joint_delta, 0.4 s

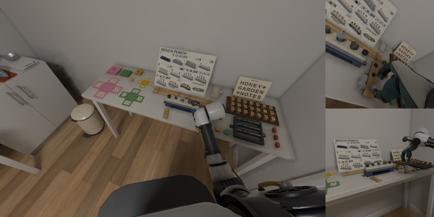R joints 7 12 101 -14 -77 40, 469 -362 891, 3 -3 -100, 77 -63 4, 34, tips 14 22 125, 23 71 125, 6 71 125, -10 41 66, -22 39 59. Torso joints 419. Base. Camera 69 -17 1517, 63 -11 -77, -17 -99 0

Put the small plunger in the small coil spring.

R481505459499556519499t500500500i500500500m500500500r500500500l500500500
